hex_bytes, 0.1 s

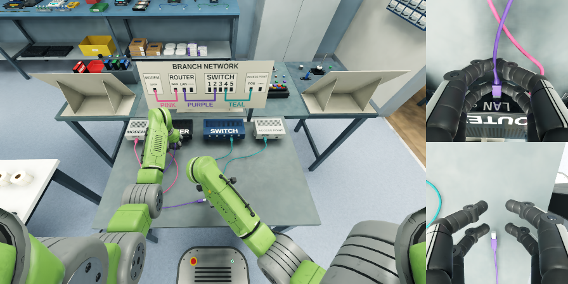R 19 714 245, 20 98 3, 16 0 -99, 22, tips 18 -19 147, 18 19 147, -18 19 147, -18 -19 147. L -196 734 515, 3 98 20, -100 3 2, 0, tips 18 3 147, 18 -6 147, -18 -12 146, -18 12 145. Base. Head 0 54. Camera 783, 0 81 59, 100 0 0

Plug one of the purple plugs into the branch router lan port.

800800800800800800D2C800800800800800800800800800800800800800800800800800800FFA800800800800800800800800800800800800800800800800800
